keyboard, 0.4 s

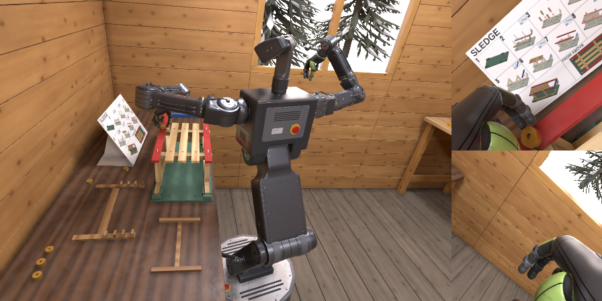R 494 352 1557, 0 100 0, -19 0 98, 34, tips 15 22 125, 24 71 126, 6 72 126, -10 40 66, -22 39 60. L -289 612 1346, 0 100 2, 100 0 0, 30, tips 15 -24 124, 24 -69 125, 7 -70 126, -10 -40 66, -22 -39 60. Base. Camera 831, 4 48 87, 100 -7 0

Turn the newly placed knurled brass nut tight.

L> a1 q39 x24 thumb 0 -7 0 index 0 7 0 middle 0 9 0
